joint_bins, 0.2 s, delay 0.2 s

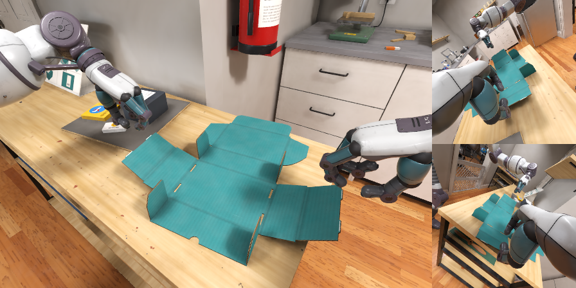R joints 50 49 -27 93 99 -85 -70, 639 -288 124, 0 16 -99, -5 99 16, 11, tips 24 36 134, 26 80 135, 9 54 93. L joints 47 45 -27 103 91 -79 -57, 618 207 123, 2 -15 -99, -5 99 -15, 11, tips 24 -36 133, 26 -80 135, 8 -54 93. Torso joints 502. Base. Camera 298 -211 441, 68 39 -62, 47 -88 -3

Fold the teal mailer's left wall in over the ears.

129 128 128 129 127 128 129 23 128 128 128 128 128 128 128 128 128 128 128 128 128 128 128 128 23 128 128 128 128 128 128 128 128 128 128 128 128 128
